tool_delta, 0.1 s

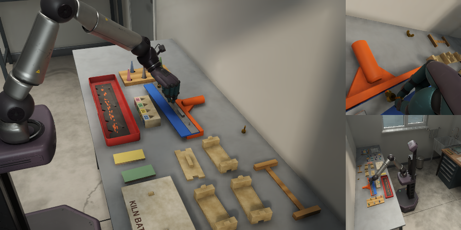R 0 675 1101, 6 100 -7, 85 -9 -52, 0, tips 15 40 124, 16 54 125, 7 45 63, -10 42 56, -22 42 50. Base. Camera 1578, 1 56 83, 100 -1 0

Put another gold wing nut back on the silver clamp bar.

R500500502t502510496i502490496m500499500r500499501l500500501 B500500500
